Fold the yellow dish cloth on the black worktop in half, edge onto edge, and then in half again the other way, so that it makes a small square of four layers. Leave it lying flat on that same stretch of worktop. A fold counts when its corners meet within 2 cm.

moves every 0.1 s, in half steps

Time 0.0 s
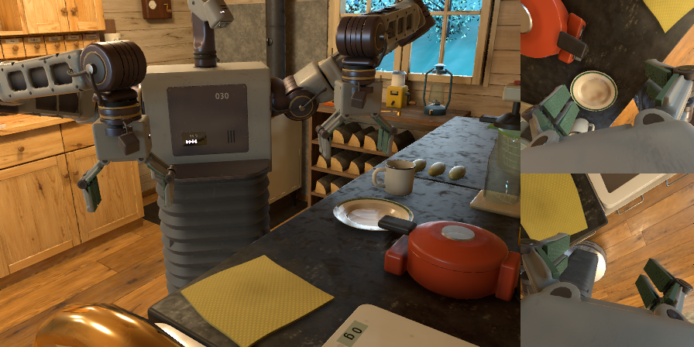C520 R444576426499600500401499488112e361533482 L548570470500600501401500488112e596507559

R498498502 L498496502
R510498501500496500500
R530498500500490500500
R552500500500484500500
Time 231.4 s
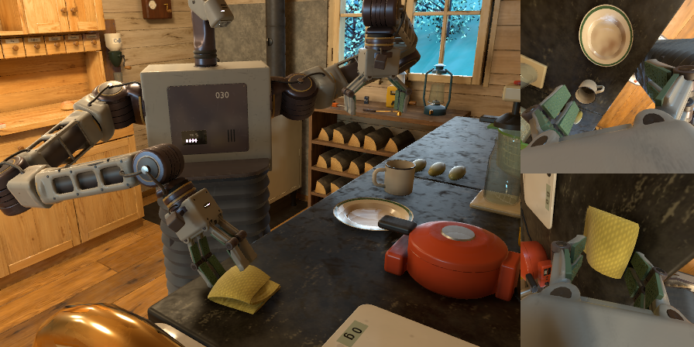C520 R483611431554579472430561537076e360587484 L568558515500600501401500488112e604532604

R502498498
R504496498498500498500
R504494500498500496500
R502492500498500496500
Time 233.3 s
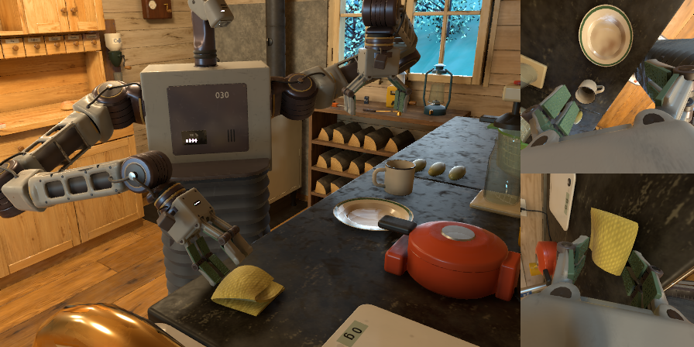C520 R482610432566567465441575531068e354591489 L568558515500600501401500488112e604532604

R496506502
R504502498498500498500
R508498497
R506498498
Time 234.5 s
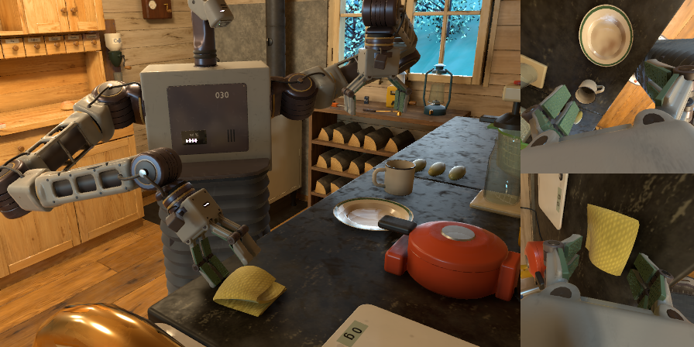C520 R485611431558575469433566535088e359590486 L568558515500600501401500488112e604532604

R522502506516500531500
R522504504516500531509e571464457
R522508504516500529500
R520510505516500529505
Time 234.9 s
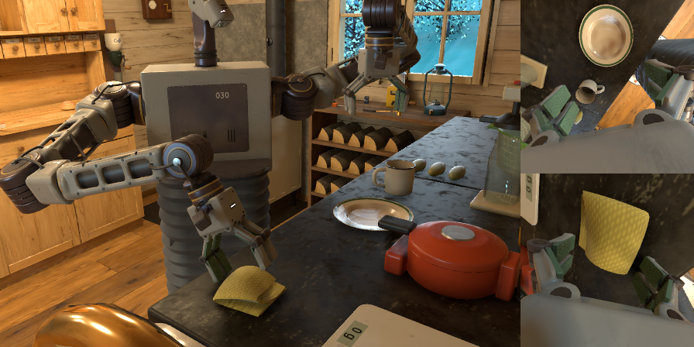C520 R491613432539590480420543542104e374583477 L568558515500600501401500488112e604532603

R516512505516500529500
R512512505514500527500
R508510505512500525500
R504508504511500521500
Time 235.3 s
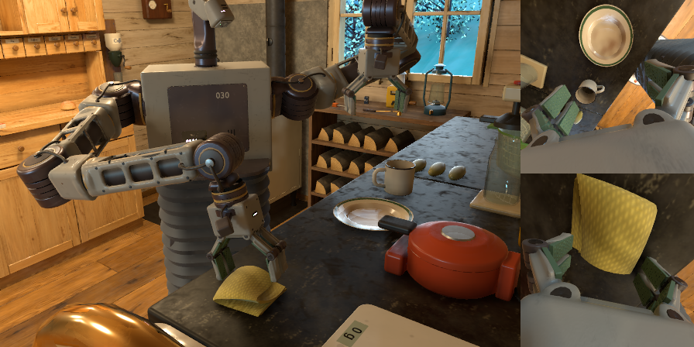C520 R493615432521597489414524545106e388578473 L568559515500600501401500488112e604532603

R502502504505500512500
R498498502
hold
R496498502500500500500
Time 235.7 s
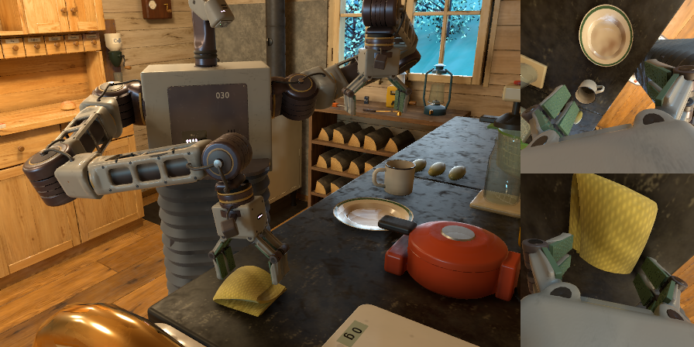C520 R494616432516598492413518546106e392577472 L568558515500600501401500488112e604532603

R498498502500500500493
R500498500502500504500
R500500500505500510489
R502500500505500510500
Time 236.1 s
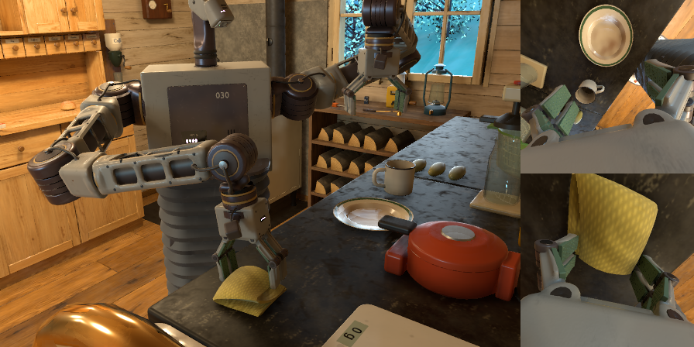C520 R494617432510599494412512546095e394576472 L568558515500600501401500488112e604532604

R502498502505500508500
R500498502503500508500
R498498502502500506500
R498498500
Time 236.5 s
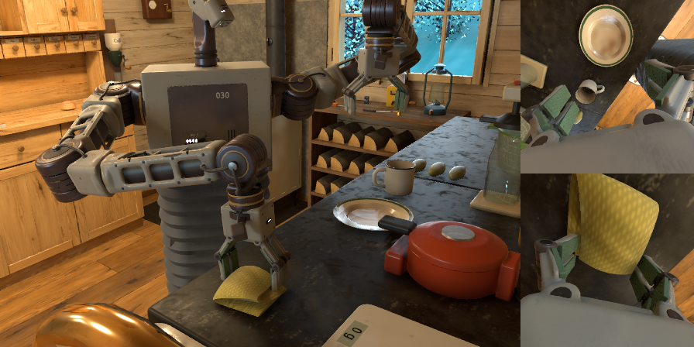C520 R494617432505600497412506546095e399575471 L568558515500600501401500488112e604532603

hold
R498498502
hold
R498498502500500500496
R496496502
